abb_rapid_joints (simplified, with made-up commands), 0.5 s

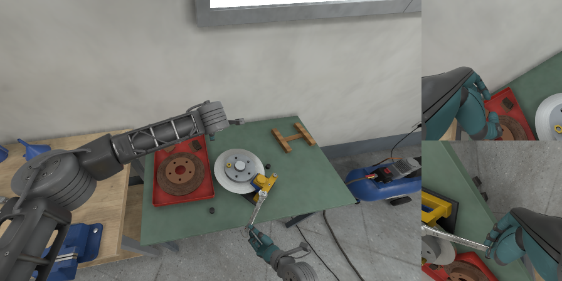R joints -31 17 -9 119 36 -44 142, 387 -142 107, 76 65 -10, -8 -6 -99, 0, tips 14 42 123, 24 54 125, 6 55 125, -10 43 56. L joints 83 17 -86 79 45 -83 81, 663 40 349, 3 0 -100, -95 -30 -3, 14, tips 17 -26 107, 17 -68 108, 6 -43 74, -10 -41 66. Torso joints 523. Base. Camera 234 5 860, 61 4 -79, 7 -100 0
T_ROB_R: MoveAbsJ [-31.4,16.8,-8.7,118.7,36.4,-43.6,142.5], v10, fine, tool0;
T_ROB_R: g_MoveTo 0.0;
T_ROB_R: Set_thumb [14.0,41.6,122.7];
T_ROB_R: Set_index [24.1,54.5,125.2];
T_ROB_R: Set_middle [5.9,55.3,124.8];
T_ROB_R: Set_ring [-10.0,43.4,55.9];
T_ROB_L: MoveAbsJ [83.0,17.3,-85.8,78.8,44.8,-83.1,80.6], v10, fine, tool0;
T_ROB_L: g_MoveTo 14.5;
T_ROB_L: Set_thumb [17.1,-26.0,106.5];
T_ROB_L: Set_index [17.4,-67.8,107.6];
T_ROB_L: Set_middle [6.5,-43.2,74.2];
T_ROB_L: Set_ring [-9.9,-40.6,65.7];
Set_torso [522.9];
Set_base [0.0,0.0,0.0];

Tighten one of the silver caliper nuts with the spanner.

T_ROB_R: MoveAbsJ [-31.4,19.6,-8.2,118.6,40.4,-43.7,140.1], v30, fine, tool0;
T_ROB_R: Set_thumb [19.1,81.5,96.9];
T_ROB_R: Set_index [17.5,29.6,111.5];
T_ROB_R: Set_middle [4.7,34.5,111.9];
T_ROB_R: Set_ring [-10.0,43.5,55.9];
T_ROB_L: g_MoveTo 14.6;
T_ROB_L: Set_thumb [17.0,-25.6,106.4];
T_ROB_L: Set_index [17.3,-68.3,107.5];
T_ROB_L: Set_middle [6.5,-43.2,73.7];
T_ROB_L: Set_ring [-9.9,-40.6,65.8];
